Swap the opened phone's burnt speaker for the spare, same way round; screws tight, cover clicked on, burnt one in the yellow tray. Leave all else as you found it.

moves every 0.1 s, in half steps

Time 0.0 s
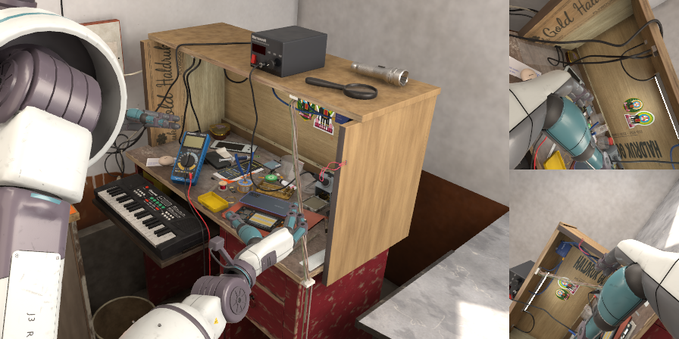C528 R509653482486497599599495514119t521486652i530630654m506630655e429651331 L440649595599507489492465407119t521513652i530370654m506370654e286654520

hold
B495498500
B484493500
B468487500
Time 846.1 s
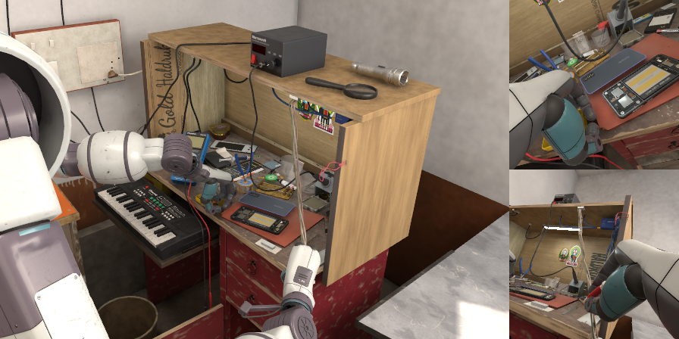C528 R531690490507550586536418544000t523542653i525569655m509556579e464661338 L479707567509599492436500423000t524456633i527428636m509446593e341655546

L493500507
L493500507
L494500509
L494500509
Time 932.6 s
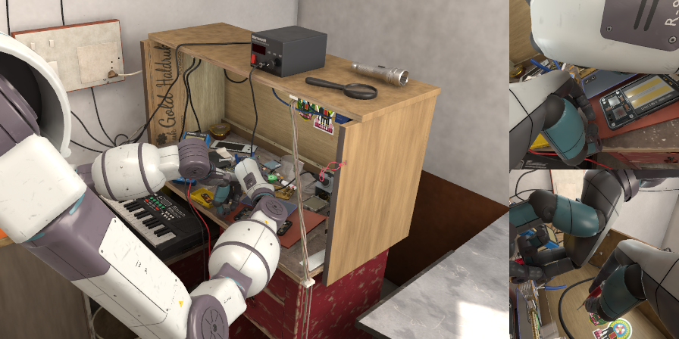C528 R509676575532529590441431543000t521543653i524570655m509556579e474666409 L486706562507600496454500411000t524456634i527428636m508446593e355667529

L497500507500538500500
L497500507500538500500
L499500506499540498500
L500500507499540498500
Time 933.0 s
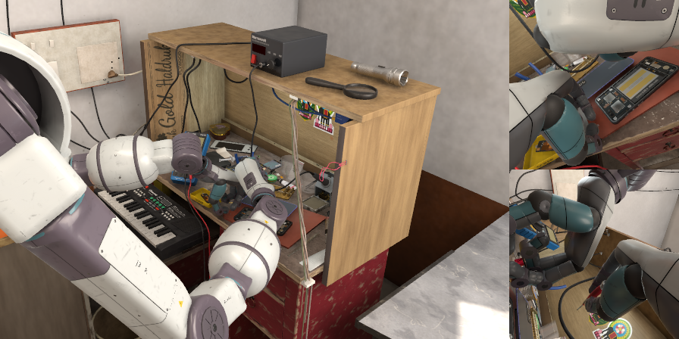C528 R509676575532529590441431543000t521543653i524570655m509556579e474666409 L485706563506600495429500430000t524456634i527428636m508446593e349662537

L500500507499540498500e477466549
L497498507499538498500
L497498507500538500500
L499500506498540501500
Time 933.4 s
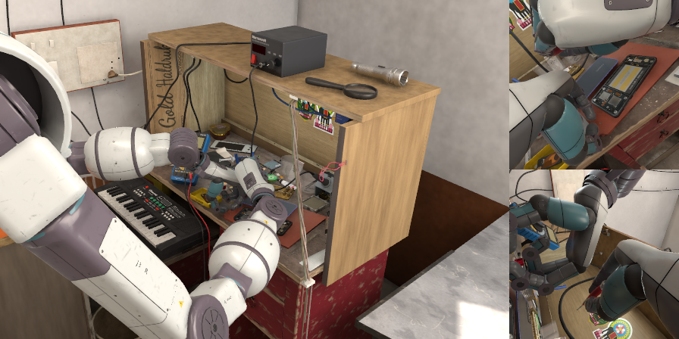C528 R509676575532529590441431543000t521543653i524570655m509556579e474666409 L485706564504600494412500452000t524456634i527428636m508446593e345656546

L499500506497538499500
L499498506497524499500
hold
hold
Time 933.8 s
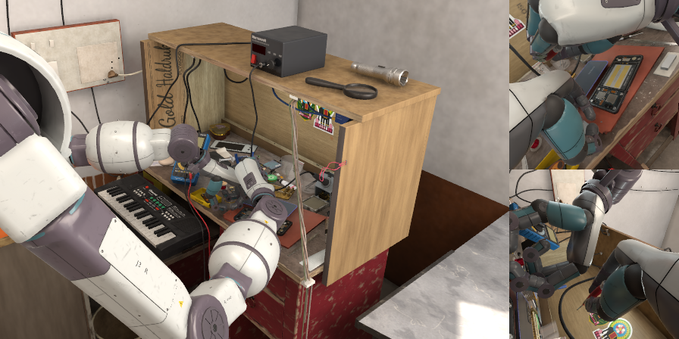C528 R509676575532529590441431543000t521543653i524570655m509556579e474666409 L485706565503600493406500465000t524456634i527428636m508446593e345651551

hold
L503500493
L505500490
L507500486
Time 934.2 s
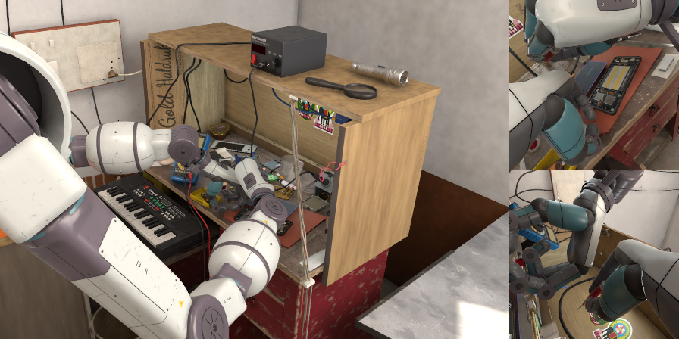C528 R509676575532529590441431543000t521543653i524570655m509556579e474666409 L485706564503600492406500465000t524456634i527428636m508446593e345652551

L507500488
hold
L501500497
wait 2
L500502500
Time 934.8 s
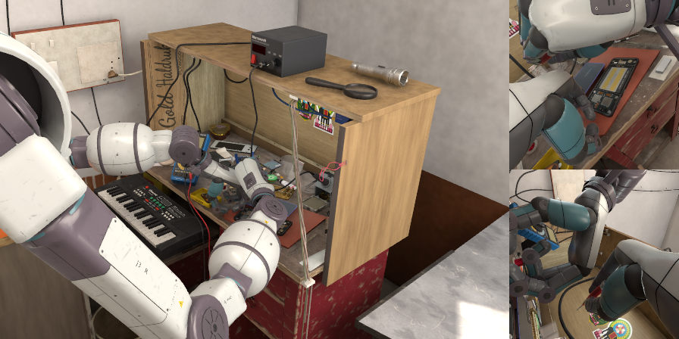C528 R509676575532529590441431543000t521543653i524570655m509556579e474666409 L486706562503600492406500465000t524456634i527428636m508446593e346652550

L500504500
L500506500
L500506500
L502506499
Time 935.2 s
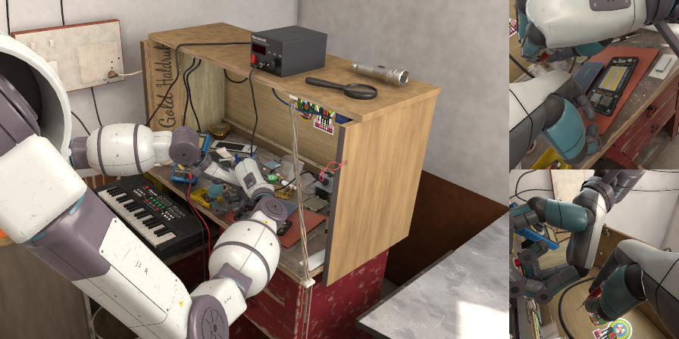C528 R509676575532529590441431543000t521543653i524570655m509556579e474666409 L486706562503600492406500465000t524456634i527428636m508446593e346652550

L502506499
L500500500
hold
hold
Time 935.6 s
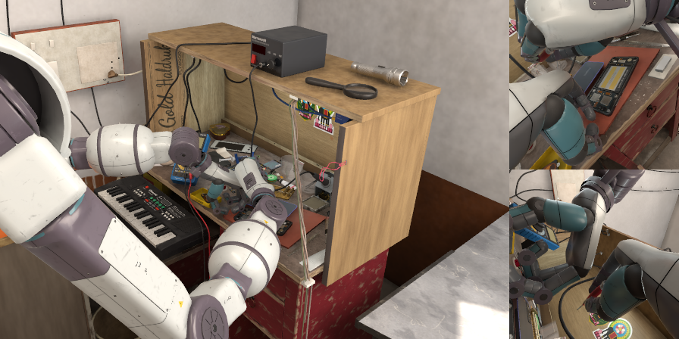C528 R509676575532529590441431543000t521543653i524570655m509556579e474666409 L486707562503600492406500465000t524456634i527428636m508446593e346653550

hold
hold
hold
hold
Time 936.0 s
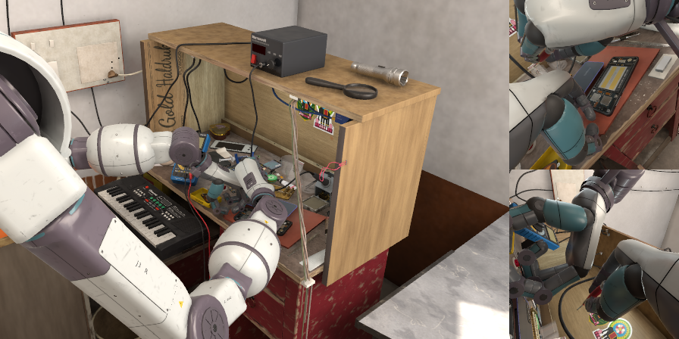C528 R509676575532529590441431543000t521543653i524570655m509556579e474666409 L486707562503600492406500465000t524456634i527428636m508446593e346653550

hold
hold
hold
hold
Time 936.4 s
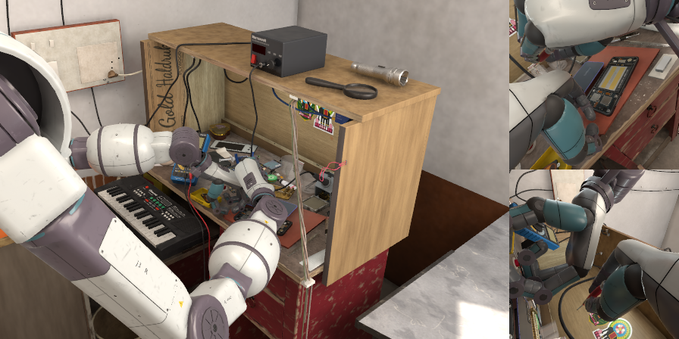C528 R509676575532529590441431543000t521543653i524570655m509556579e474666409 L486707562503600492406500465000t524456634i527428636m508446593e346653550

hold
hold
hold
hold
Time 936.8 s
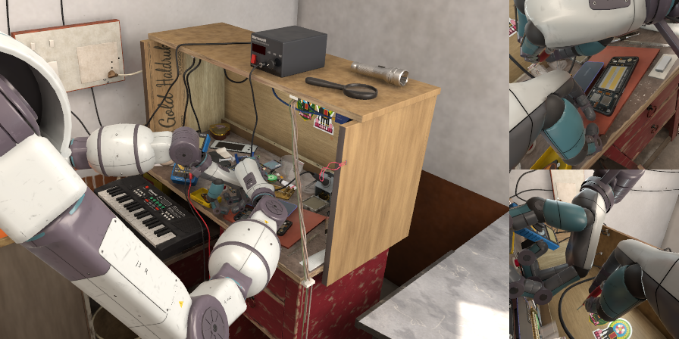C528 R509676575532529590441431543000t521543653i524570655m509556579e474666409 L486707562503600492406500465000t524456634i527428636m508446593e346653550

hold
hold
hold
hold
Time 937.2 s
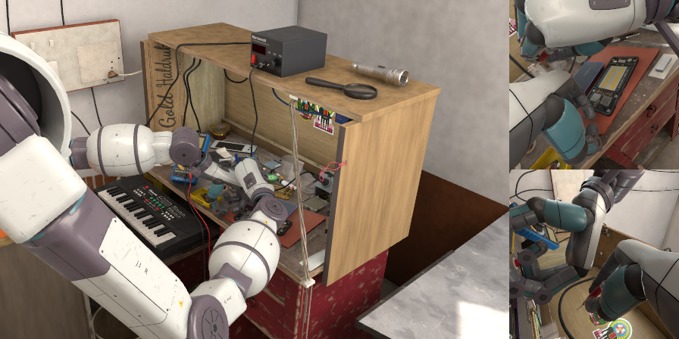C528 R509676575532529590441431543000t521543653i524570655m509556579e474666409 L486707562503600492406500465000t524456634i527428636m508446593e346653550

hold
hold
hold
hold
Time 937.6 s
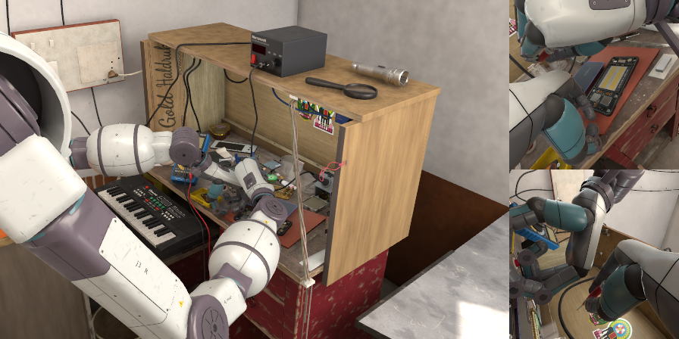C528 R509676575532529590441431543000t521543653i524570655m509556579e474666409 L486707562503600492406500465000t524456634i527428636m508446593e346653550

hold
hold
hold
hold
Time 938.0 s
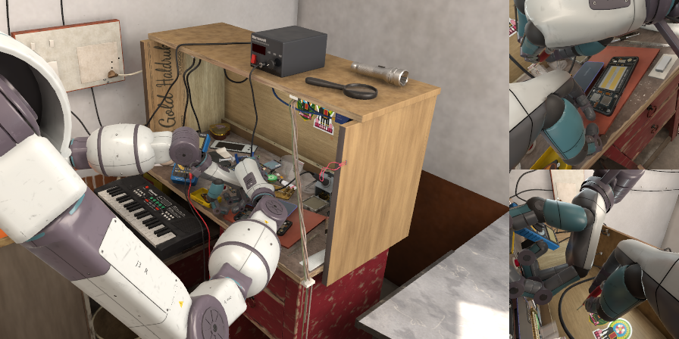C528 R509676575532529590441431543000t521543653i524570655m509556579e474666409 L486707562503600492406500465000t524456634i527428636m508446593e346653550

hold
hold
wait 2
L500498500
L500494500
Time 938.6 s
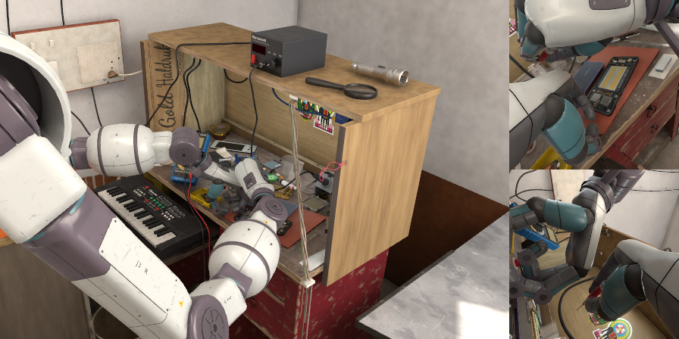C528 R509676575532529590441431543000t521543653i524570655m509556579e474666409 L486707562503600492406500465000t524456634i527428636m508446593e346653550

L500492500
L502494499500498500500
L503496501499486498500
L504498502499472498500
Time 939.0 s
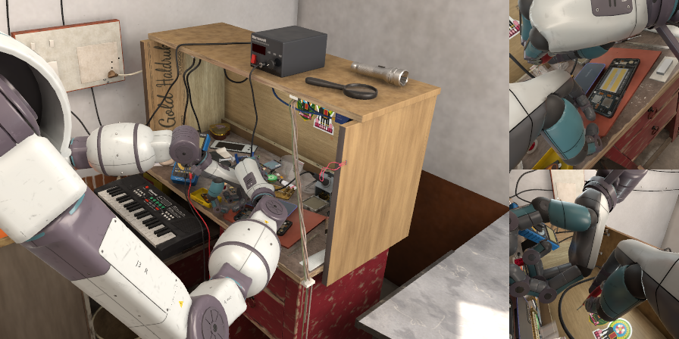C528 R509676575532529590441431543000t521543653i524570655m509556579e474666409 L486705562503600492407500463000t524456634i527428636m508446593e346653549

L504500499500464500500
L506500498500460500500
L507500500500460500500
L507502503501460502500
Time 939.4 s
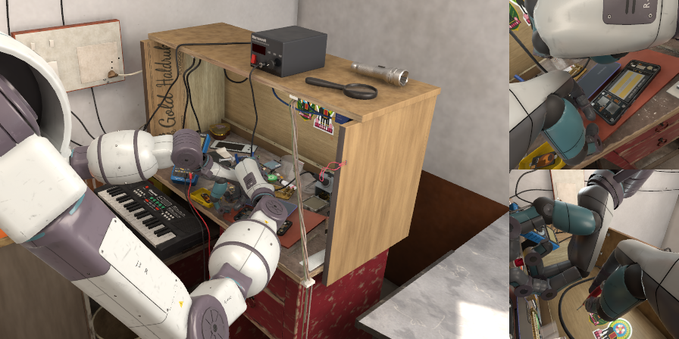C528 R509676575532529590441431543000t521543653i524570655m509556579e474666409 L488705563506600492421500438000t524456634i527428636m508446593e349659542

L506502501503460501500
L507502500503460501500
L507500500501458502500
L507500500501460502500e538518466
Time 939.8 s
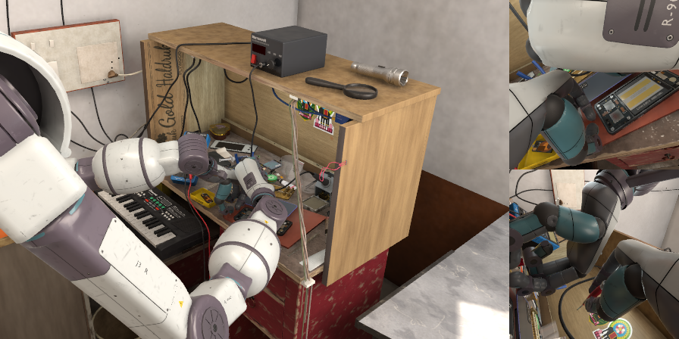C528 R509676575532529590441431543000t521543653i524570655m509556579e474666409 L489705563508600494439500421000t524456634i527428636m508446593e355665533

L504504499501470502500
L503504501503482501500
L502506499501492502500
L502508499
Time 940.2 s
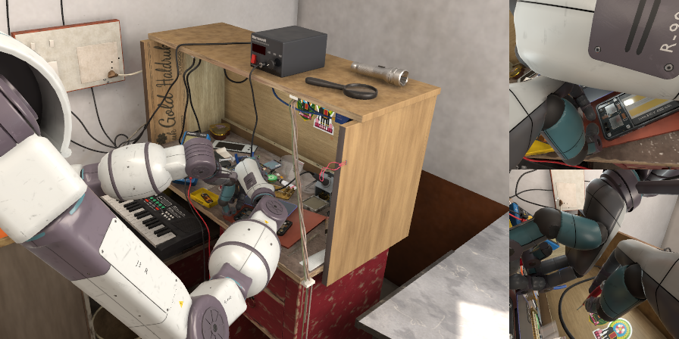C528 R509676575532529590441431543000t521543653i524570655m509556579e474666409 L490706563508600496455500411000t524456634i527428636m508446593e359667529

L500508500
L500508500
hold
hold
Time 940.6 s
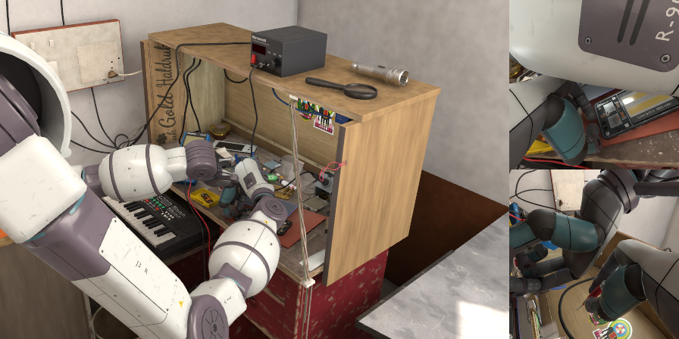C528 R509676575532529590441431543000t521543653i524570655m509556579e474666409 L490707563508600496455500411000t524456634i527428636m508446593e359667529

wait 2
L502500499
L503500498
L503500498
L503500498
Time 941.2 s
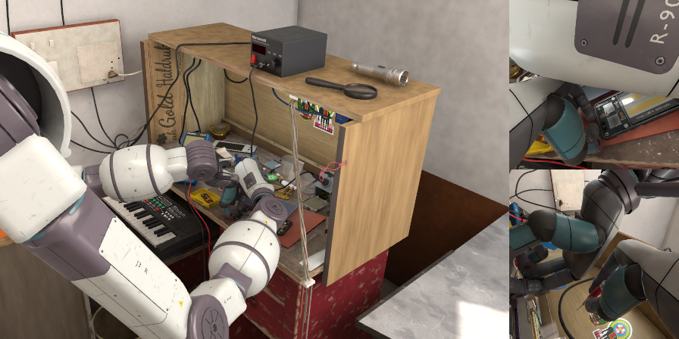C528 R509676575532529590441431543000t521543653i524570655m509556579e474666409 L490707563508600496455500411000t524456634i527428636m508446593e360667529

L505500497
L505500497
L505502497
L505502497
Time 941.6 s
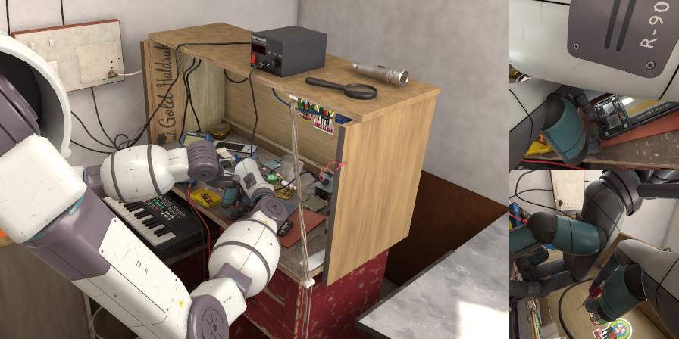C528 R509676575532529590441431543000t521543653i524570655m509556579e474666409 L491707563508600496455500411000t524456634i527428636m508446593e360667528

L505500497i500500499
L505500497
L505500497
L505500497i500501500
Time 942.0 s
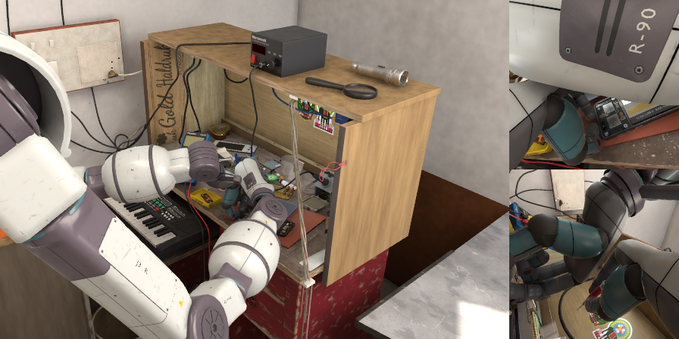C528 R509676575532529590441431543000t521543653i524570655m509556579e474666409 L492707562508600496455500411000t524456634i527428635m508446593e361667528

L505500497
L505500497
L505500497
L506500498
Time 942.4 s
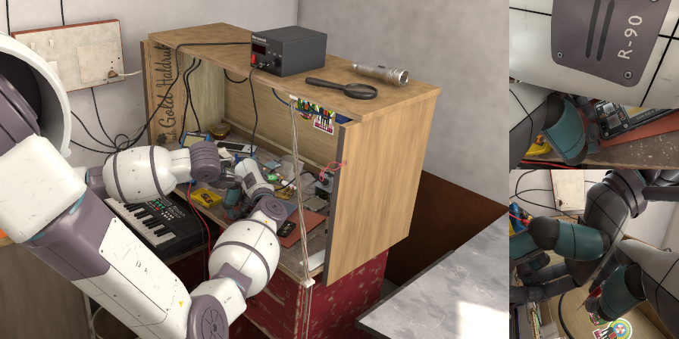C528 R509676575532529590441431543000t521543653i524570655m509556579e474666409 L493707561508600496455500411000t524456634i527428635m508446593e362667528

hold
L503500498
Li500500501
hold
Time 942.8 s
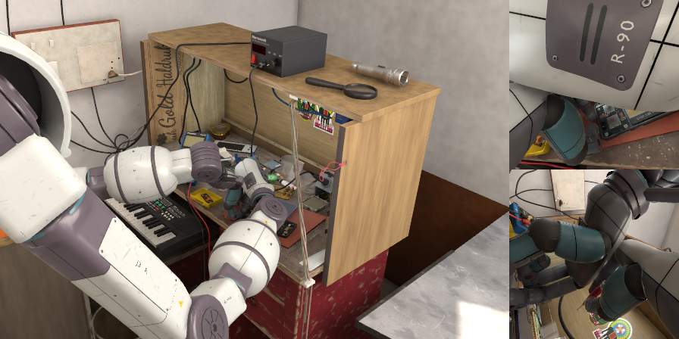C528 R509676575532529590441431543000t521543653i524570655m509556579e474666409 L493707561508600496455500411000t524456634i527428636m508446593e363667527

hold
hold
hold
hold
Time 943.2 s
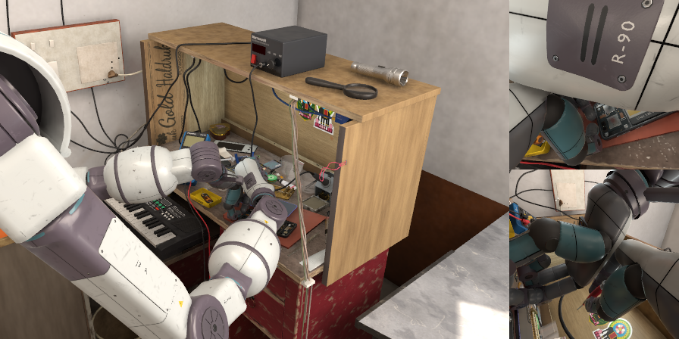C528 R509676575532529590441431543000t521543653i524570655m509556579e474666409 L493707561508600496455500411000t524456634i527428636m508446593e363667527

L498500501
L497498502
L497496502
L497494502i500500499
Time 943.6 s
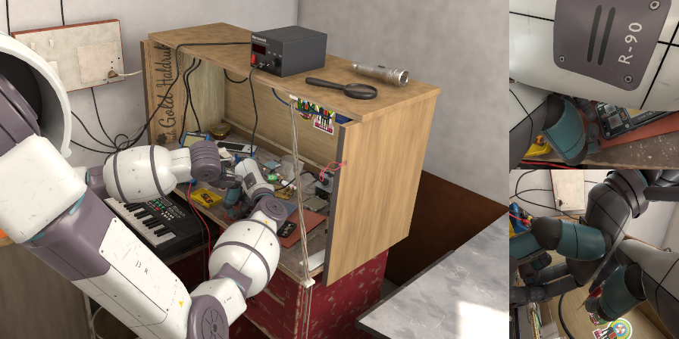C528 R509676575532529590441431543000t521543653i524570655m509556579e474666409 L493707561508600496455500411000t524456634i527428636m508446593e362667528

L498492501
L498492501
hold
hold
hold
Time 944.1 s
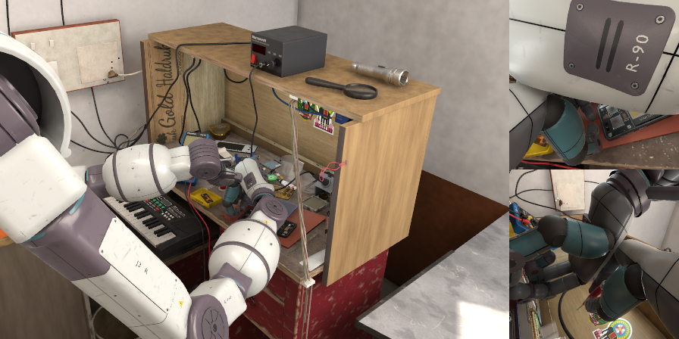C528 R509676575532529590441431543000t521543653i524570655m509556579e474666409 L492705562508600496455500411000t524456634i527428635m508446593e362667528

L496498501500516500500
L489498502500532500500
L486500504500540500500
L486500504499542498500e455474548
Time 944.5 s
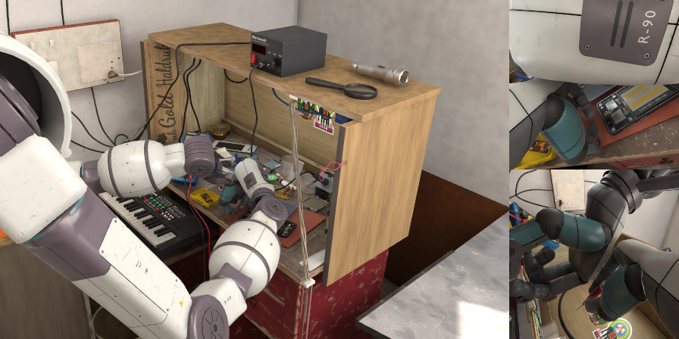C528 R509676575532529590441431543000t521543653i524570655m509556579e474666409 L491705562507600495443500418000t524456634i527428635m508446593e357665533

L486500504499544498500e456470550
L486498504499544498500e461468549
L487500502499542498500e466466546
L487500502499542498500e470464546
